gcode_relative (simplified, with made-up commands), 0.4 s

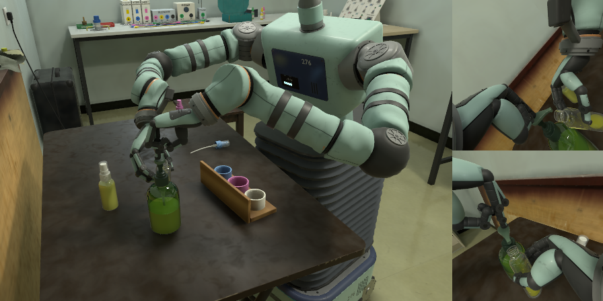R 635 39 843, -18 71 -68, 97 3 -22, 25, tips 13 19 105, 18 56 105, 4 57 105. L 661 85 910, 30 -17 -94, -81 47 -34, 0, tips 18 -37 68, 14 -40 105, 5 -37 63. Base. Camera 971 662 1235, -57 -69 -44, -77 64 -1

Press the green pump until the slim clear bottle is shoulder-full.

T1 G91 G1 X0.2 Y0.3 Z-0.1 A0.0 B0.0 C0.0 S10.4
T1 M100 (thumb) 0.5 1.2 -0.1
T1 M100 (middle) 0.5 -1.5 -0.4
T2 G91 G1 X1.1 Y-0.1 Z-13.0
